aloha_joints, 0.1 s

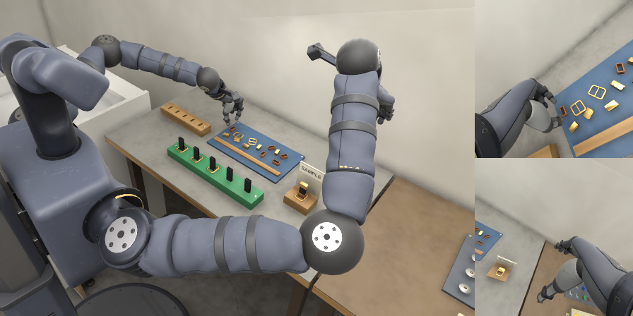R joints 118 54 -83 86 -95 90 -149, 579 -321 333, 0 0 -100, 100 0 0, 96, tips 15 -12 123, 21 106 124, 4 106 125, -13 107 122, -28 104 102. L joints 102 34 -110 90 65 -61 71, 651 158 57, 0 1 -100, -100 -8 0, 16, tips 15 -25 124, 15 -69 125, 6 -43 74, -10 -40 66, -21 -39 59. Torso joints 563. Base. Camera -74 -611 802, 53 54 -66, 73 -68 3
[1.782, 0.597, -1.912, 1.574, 1.129, -1.068, 1.234, 0.17, 0.015, -0.025, 0.124, 0.015, -0.069, 0.125, 0.006, -0.043, 0.074, -0.010, -0.040, 0.066, -0.021, -0.039, 0.059, 2.066, 0.943, -1.445, 1.499, -1.659, 1.567, -2.592, 1.00, 0.015, -0.012, 0.123, 0.021, 0.106, 0.124, 0.004, 0.106, 0.125, -0.013, 0.107, 0.122, -0.028, 0.104, 0.102, 0.563, 0.000, 0.000, 0.000]

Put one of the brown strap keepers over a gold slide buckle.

[1.782, 0.597, -1.912, 1.574, 1.129, -1.068, 1.234, 0.10, 0.015, -0.028, 0.124, 0.015, -0.066, 0.125, 0.006, -0.043, 0.073, -0.009, -0.040, 0.066, -0.021, -0.039, 0.060, 2.066, 0.943, -1.445, 1.499, -1.659, 1.568, -2.592, 1.00, 0.015, -0.012, 0.123, 0.021, 0.106, 0.124, 0.004, 0.106, 0.125, -0.013, 0.107, 0.122, -0.028, 0.104, 0.102, 0.563, 0.000, 0.000, 0.000]
